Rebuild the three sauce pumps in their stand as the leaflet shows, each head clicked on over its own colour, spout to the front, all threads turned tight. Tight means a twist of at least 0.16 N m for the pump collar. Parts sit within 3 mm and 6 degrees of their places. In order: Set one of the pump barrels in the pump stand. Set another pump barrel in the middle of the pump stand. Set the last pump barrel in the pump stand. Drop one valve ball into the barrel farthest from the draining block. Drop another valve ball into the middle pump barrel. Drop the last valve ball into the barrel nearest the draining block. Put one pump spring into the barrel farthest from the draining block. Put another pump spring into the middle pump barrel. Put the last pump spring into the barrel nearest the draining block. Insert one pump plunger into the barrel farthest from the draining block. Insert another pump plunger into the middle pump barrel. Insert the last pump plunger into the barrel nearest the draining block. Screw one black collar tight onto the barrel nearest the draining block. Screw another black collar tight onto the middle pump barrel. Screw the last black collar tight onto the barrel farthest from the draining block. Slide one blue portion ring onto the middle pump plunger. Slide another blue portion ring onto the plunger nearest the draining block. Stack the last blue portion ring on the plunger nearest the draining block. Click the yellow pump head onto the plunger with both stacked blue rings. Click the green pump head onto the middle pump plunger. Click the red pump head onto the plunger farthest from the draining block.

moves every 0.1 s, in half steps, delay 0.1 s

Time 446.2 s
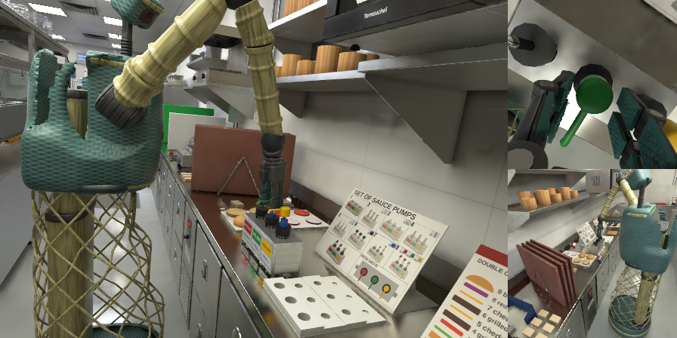C511 R521581535510599508558500419050e474420488

R503466503500502500500
R512436508500508500500
R538444530500524500500e485484506
R567478553498542501500e525500561
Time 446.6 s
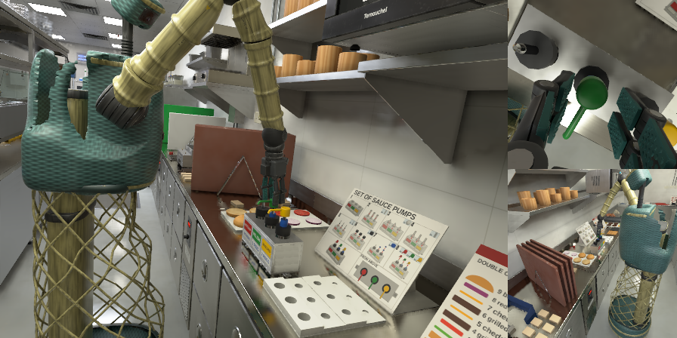C511 R522574536511599507556500417050e470417485

R587504571497556503500
R590516574498564505500
R585520565500570504500
R581520562502576504503
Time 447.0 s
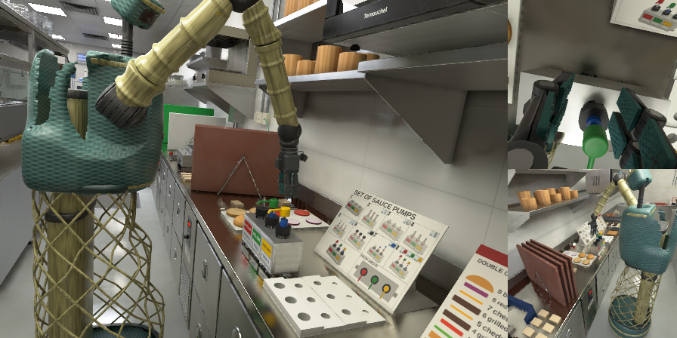C511 R539573549510599502520499402050e478419502

R581522562502580504500e545542596
R585524565502582506504
R585526565502584506500
R583524561502586504500
